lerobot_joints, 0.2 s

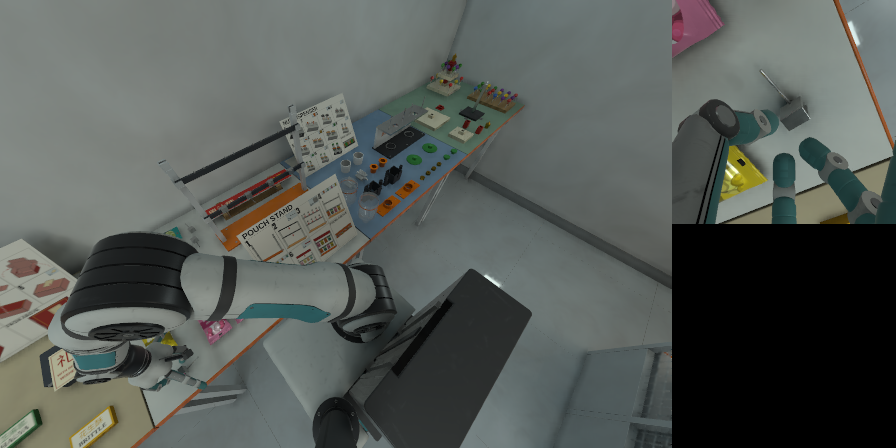R joints -58 45 98 0 36 -37, 350 472 63, 0 0 -100, -10 100 0, 25, tips 0 -20 147, 113 -37 129, 12 16 147, -12 17 147, -113 -36 129. Torso joints 708. Base. Camera -6 141 863, 42 -39 -82, -68 -73 0
{"j1.pos": -58.3, "j2.pos": 45.0, "j3.pos": 98.4, "j4.pos": 0.1, "j5.pos": 36.2, "j6.pos": -37.4, "grip.pos": 16, "thumb_x.pos": 0.0, "thumb_y.pos": -20.3, "thumb_z.pos": 146.6, "index_x.pos": 112.6, "index_y.pos": -36.6, "index_z.pos": 129.1, "middle_x.pos": 11.7, "middle_y.pos": 16.5, "middle_z.pos": 147.1, "ring_x.pos": -11.9, "ring_y.pos": 16.5, "ring_z.pos": 147.0, "little_x.pos": -112.9, "little_y.pos": -36.3, "little_z.pos": 129.0, "t1.pos": 708.1, "forward.pos": 0.0, "left.pos": 0.0, "turn_left.pos": 0.0}

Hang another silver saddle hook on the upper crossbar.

{"j1.pos": -58.5, "j2.pos": 45.4, "j3.pos": 98.2, "j4.pos": 0.3, "j5.pos": 36.0, "j6.pos": -37.2, "grip.pos": 16, "thumb_x.pos": 0.0, "thumb_y.pos": -20.3, "thumb_z.pos": 146.7, "index_x.pos": 112.0, "index_y.pos": -36.6, "index_z.pos": 129.8, "middle_x.pos": 11.5, "middle_y.pos": 16.5, "middle_z.pos": 147.1, "ring_x.pos": -11.9, "ring_y.pos": 15.8, "ring_z.pos": 147.0, "little_x.pos": -112.2, "little_y.pos": -36.2, "little_z.pos": 129.7, "t1.pos": 708.0, "forward.pos": 0.1, "left.pos": 0.1, "turn_left.pos": 0.0}
